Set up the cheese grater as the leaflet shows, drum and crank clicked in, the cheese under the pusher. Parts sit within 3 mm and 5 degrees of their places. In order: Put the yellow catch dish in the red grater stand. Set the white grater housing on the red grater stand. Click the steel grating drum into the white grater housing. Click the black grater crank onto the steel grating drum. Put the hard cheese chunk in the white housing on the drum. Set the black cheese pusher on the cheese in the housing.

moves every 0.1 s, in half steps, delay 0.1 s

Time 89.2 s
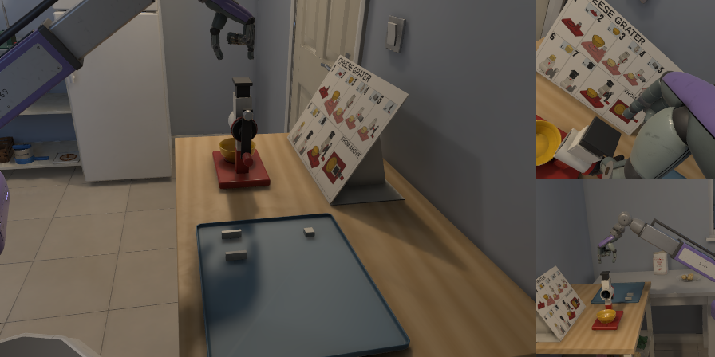C527 R483546495499600502598501520032t515513622i515582623m506536586r492531578l482532570e438510477

Rl500500501
hold
hold
hold
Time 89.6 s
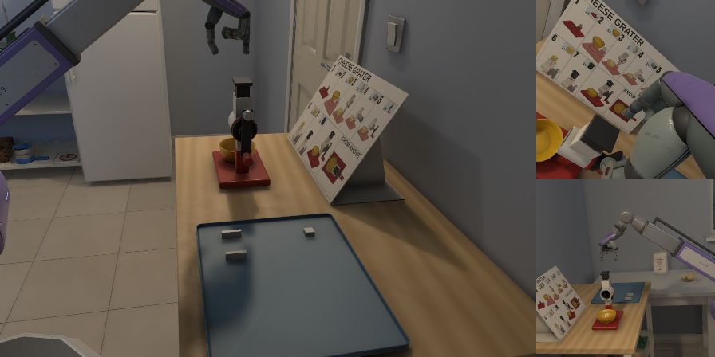C527 R481544494498600502598501520032t515513622i515582623m506536587r492531578l482532570e436508477

hold
hold
hold
hold
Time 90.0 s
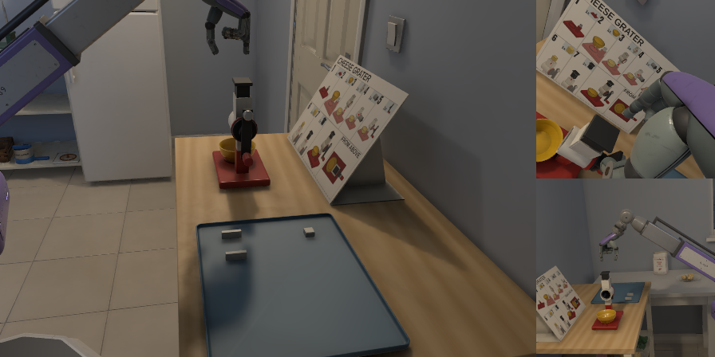C527 R481544494498600502598501520032t515513622i515582623m506536587r492531578l482532570e436508477

hold
hold
